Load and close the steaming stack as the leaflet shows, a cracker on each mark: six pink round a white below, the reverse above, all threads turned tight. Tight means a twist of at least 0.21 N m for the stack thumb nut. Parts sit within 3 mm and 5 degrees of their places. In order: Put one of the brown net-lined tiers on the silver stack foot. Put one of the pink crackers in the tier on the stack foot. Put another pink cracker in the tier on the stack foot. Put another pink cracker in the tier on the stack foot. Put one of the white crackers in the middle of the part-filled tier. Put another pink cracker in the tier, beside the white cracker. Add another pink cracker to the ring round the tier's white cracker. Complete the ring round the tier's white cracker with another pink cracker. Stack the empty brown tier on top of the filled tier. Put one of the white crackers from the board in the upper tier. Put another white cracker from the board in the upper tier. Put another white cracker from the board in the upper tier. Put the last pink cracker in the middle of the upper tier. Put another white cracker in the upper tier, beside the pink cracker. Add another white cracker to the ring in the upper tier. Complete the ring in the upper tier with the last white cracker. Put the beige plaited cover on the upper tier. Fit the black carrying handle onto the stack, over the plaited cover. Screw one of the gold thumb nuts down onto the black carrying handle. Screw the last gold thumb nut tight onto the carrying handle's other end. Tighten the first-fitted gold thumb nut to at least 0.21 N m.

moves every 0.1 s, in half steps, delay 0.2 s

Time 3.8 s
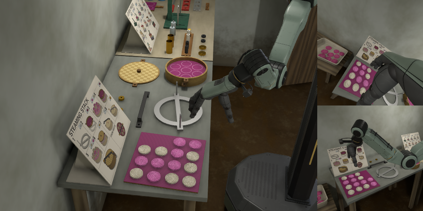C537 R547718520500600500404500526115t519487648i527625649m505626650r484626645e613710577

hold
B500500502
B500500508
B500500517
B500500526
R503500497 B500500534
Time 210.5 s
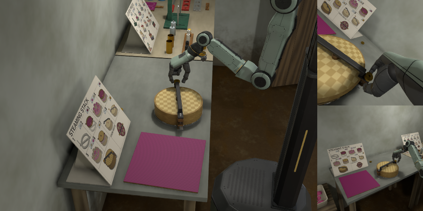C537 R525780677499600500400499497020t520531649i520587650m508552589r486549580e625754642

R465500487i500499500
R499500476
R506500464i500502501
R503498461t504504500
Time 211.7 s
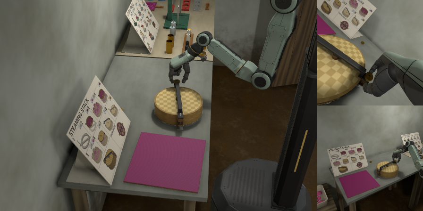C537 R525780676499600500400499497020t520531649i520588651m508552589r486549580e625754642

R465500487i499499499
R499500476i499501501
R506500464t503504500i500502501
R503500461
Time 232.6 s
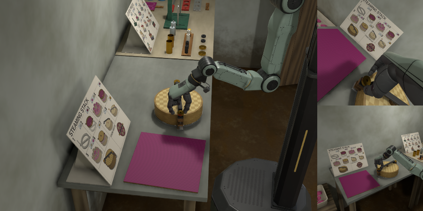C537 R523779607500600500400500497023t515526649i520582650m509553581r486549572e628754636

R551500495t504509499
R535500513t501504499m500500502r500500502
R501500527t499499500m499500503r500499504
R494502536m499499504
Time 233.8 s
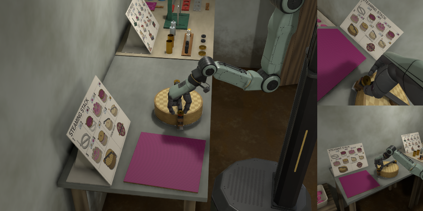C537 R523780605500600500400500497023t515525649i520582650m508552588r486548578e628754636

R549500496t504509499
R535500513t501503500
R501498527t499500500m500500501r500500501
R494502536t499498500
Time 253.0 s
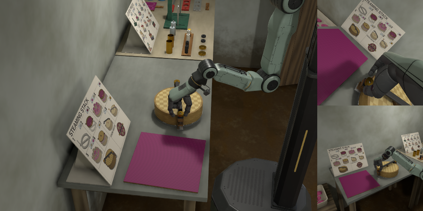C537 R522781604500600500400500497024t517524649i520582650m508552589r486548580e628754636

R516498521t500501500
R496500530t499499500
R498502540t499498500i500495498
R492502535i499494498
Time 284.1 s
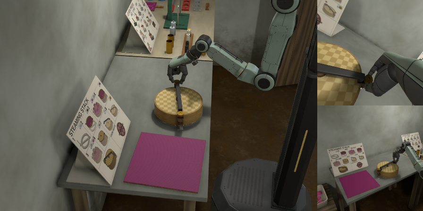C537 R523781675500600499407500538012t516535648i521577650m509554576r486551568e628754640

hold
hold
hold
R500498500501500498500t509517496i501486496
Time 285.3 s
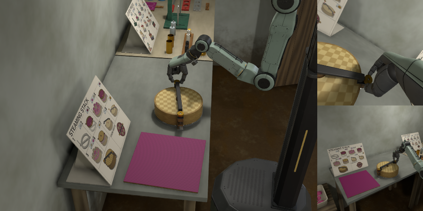C537 R523780674500600500404500528016t516532648i521580650m509554576r486552567e627754640

R502500501499446502500t503497500m500500507r500497508
R500500500499446502500m499500507r500499507
R500502500498444499500t501501500m499500506r500500505
R500500500498446499500m500499505
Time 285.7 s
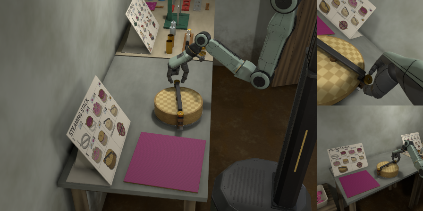C537 R523780675499600500400499492023t518527648i520584650m509553583r486549575e624754642

R500500500498450499500t501502500i500498500m500500504r500500502
R500500500500462500500t500505500i500495500m500500502
R500500503500476500500t500504500
R500500500498488499500t500504500i500495500
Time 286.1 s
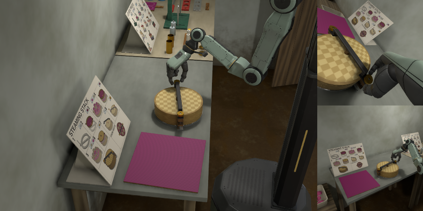C537 R523780674499600500411500455021t519528648i520583650m508552589r486549579e616753648

R501500498498496499500t500503500i500495500
Rt500503500i500498500
R500500500500502500500t500500501i500500499
R500500500500516500500t501507499i502490498m500500499r500500499
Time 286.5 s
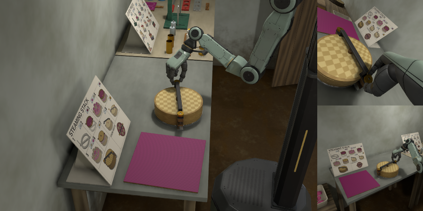C537 R523780674500600500415500447014t519533649i520579651m508552589r486549579e614752650

R500500500501530498500t502515496i503482495m500500496r500500496
R501500498501542498500t503522493i504476493
R502500501500548500500m500500496r500500496
R502500501502548501500t505523493i503477492m500500496r500500497
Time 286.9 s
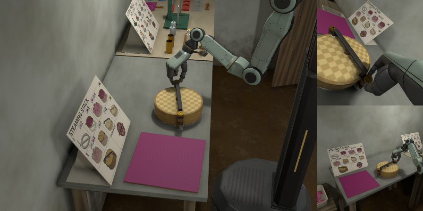C537 R523780674500600500408500461012t518534649i521577650m508553587r486549577e616753648

R502500501502544501500t507522493m500500496r500500497
R502500504502528501500t510522493m500500496r500501497
R501500506500512500500t513522493m500500496r500501497
hold
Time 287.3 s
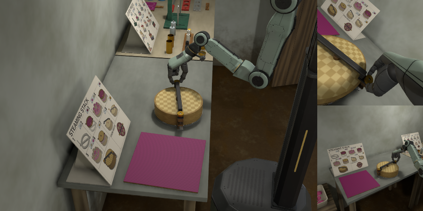C537 R523781674500600500400500492011t512535648i523577650m508553582r486549573e623754643

Ri502478493m500500497r500501497
R502498504503506500500
R502498504503518500500t513523494m500501498r500501498
R502500504500532500500
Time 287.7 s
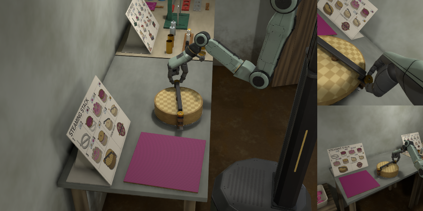C537 R523780674500600500400500495011t514535648i523577650m508553577r486550569e623754643

R502500504500540500500
R503500503500542500500t514523493r500501499
R502500501501540498500
R502500501501536498500t515524493
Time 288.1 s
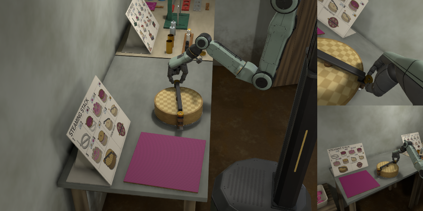C537 R523780674500600500401500517012t514534648i523576650m508554576r486551568e626754641

R502500501500522500500
Rt517524493
hold
hold
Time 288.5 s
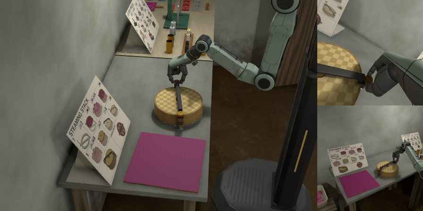C537 R523780674499600500406500535012t514534648i523576650m508554576r486552567e628754640

R502498501501500498500t509512498i500489497
R502496501501498498500t499500500i500499500
Rt500499500i500501500
R502498501500500500500
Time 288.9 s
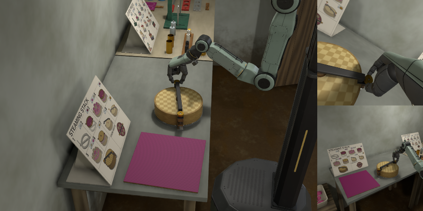C537 R523780674500600500406500533013t514533648i523577651m508554576r486552567e627754640

R502498501500490500500t501499500
R502500501500476500500i500500499
R500500500500462500500t501496500i500504500m500500501r500500501
R500500500500450500500t503495500i498506499m500499506r500498505
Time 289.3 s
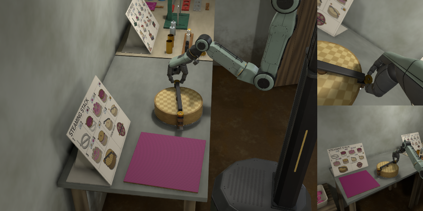C537 R523780675500600500404500528016t514532648i523579651m508554576r486552567e627754640

R500500500500442500500t504496500i497505499m500500507r500499506
R499500502500440500500m500500507r500499506
R499502502498442499500t502500500m500500507r500499506
R500500500498446499500t502503500m500499506r500498507
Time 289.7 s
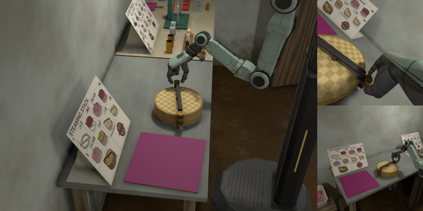C537 R523780675500600501401500483023t518527648i520585649m508553583r486550573e622754644

R500500500497458500500t501505500i499497500
R500500500497472500500
R500500500500486500500t500504500
Rt500503500i500497500
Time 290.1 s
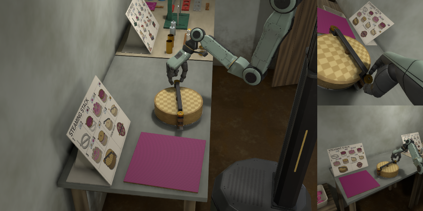C537 R523781675499600500411499454018t519531648i520584649m508552589r486548580e616753648

Rt500498500
R500500500498502499500i500497500
R500500500498514499500i500497500
R500500500500530500500i500497500
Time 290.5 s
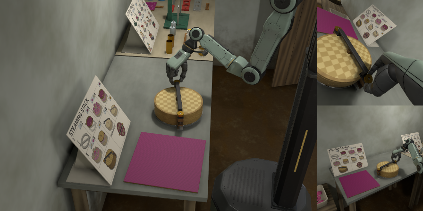C537 R523780675500600500413500451017t519531648i520582650m508552589r486548580e615752650

R501500498502542501500t501508499i501494499m500500499r500500499
R501498498500548500500t502516496i502487496m500500497r500500496
R500498500500548500500t502522494i503480494m500500496
R500500500502544501500m500500496r500500496
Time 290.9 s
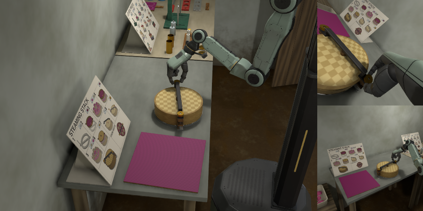C537 R523780674500600500402500478013t519534648i521579649m508552588r486548579e620754645

R500498500502526501500t504520494i503481494m500500496r500500497
R500498503t506521494m500500496r500500497
R500498503500502500500m500500496r500501497
R500498503t507520494m500500496r500501497
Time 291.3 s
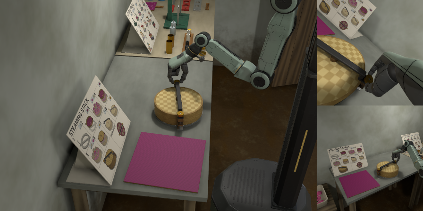C537 R523781674500600500400500498011t516535648i521577649m508552583r486549574e624754642

hold
R500498503502504501500t508520494m500500497r500501497
R500498503500516500500
R500498503500530500500m500501498r500501497
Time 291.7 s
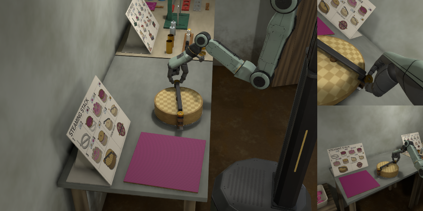C537 R523781674500600500400500500011t517535648i522577649m508552578r486550570e624754642

R500500500500538500500
R500500500501540498500
R500498500501538498500t510521494m500501499r500501499
R500498500502532501500
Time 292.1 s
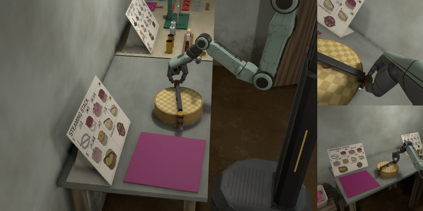C537 R523781675500600500403500525011t514535647i522577649m508553576r486551568e627754640

R502500501502520501500t514521494r500501500
hold
hold
Rt512520494i502483495
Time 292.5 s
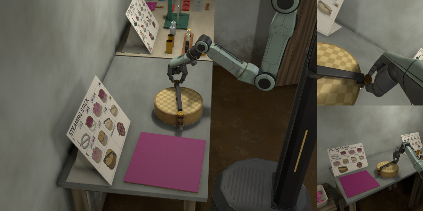C537 R523781676500600500408499540011t516536648i521576649m508554576r486552567e628754639

R496498492t509515496i501487496
R496498492498498499500t503505499i500496499
R498496493498494499500t501500500i501500500
Rt501500500i501501500
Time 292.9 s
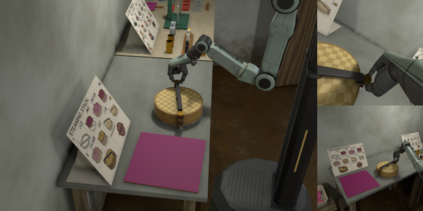C537 R523780675500600500408500539011t515535648i521577649m508554575r486552567e628754639

R498494493i500499500
R499476494500502500500t501501500i500499500
R507452495500504500500t502499500i500500499
R528434492t502494500i500505500m500499502r500499502
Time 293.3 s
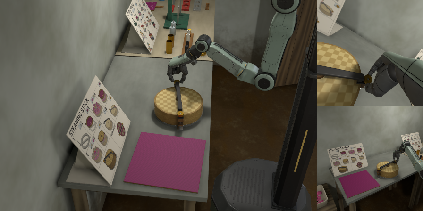C537 R523778675500600500408500538014t515534648i521579650m508554575r486552567e627754640

R549426488t502489500i499511500m500499507r500498506
R561424485t502490501i499510501r500499506
R561428485498500499500m500500507r500499507
R547442487t501497500m500500507r500499506
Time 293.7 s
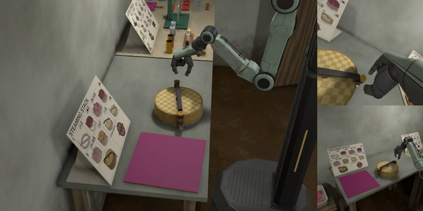C537 R530764673499600500408499540025t517526648i520586649m508553580r486550571e627754640

R533460491t501499500m500499506r500498505
R517480495
Ri500501500
Rm500500501r500500501
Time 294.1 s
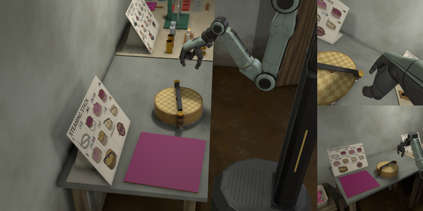C537 R540753670499600500408499540030t519522649i520590650m508552589r486548579e628754639

R500500500
hold
hold
hold
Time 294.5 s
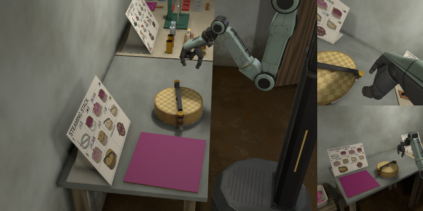C537 R540753670500600500408500540031t519522649i520591650m508552589r486548580e628754640

hold
hold
hold
hold
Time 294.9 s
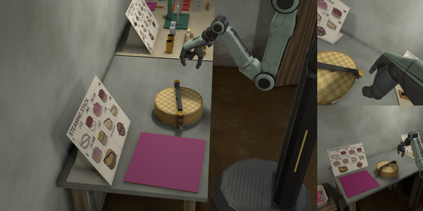C537 R540753670500600500408500540031t519522649i520591650m508552589r486548580e628754640

hold
hold
hold
hold
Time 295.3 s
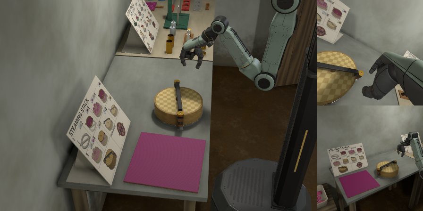C537 R540753670500600500408500540031t519522649i520591650m508552589r486548580e628754640

done
